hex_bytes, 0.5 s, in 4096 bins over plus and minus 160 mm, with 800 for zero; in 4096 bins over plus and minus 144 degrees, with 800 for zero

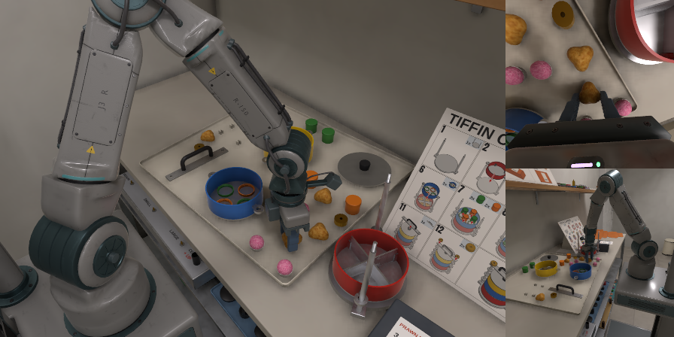R 44 638 528, 1 100 0, 24 0 -97, 39. Base. Camera 668, -3 64 77, 100 5 0

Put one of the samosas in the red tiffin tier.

ABCAA046D800800932A87800800800
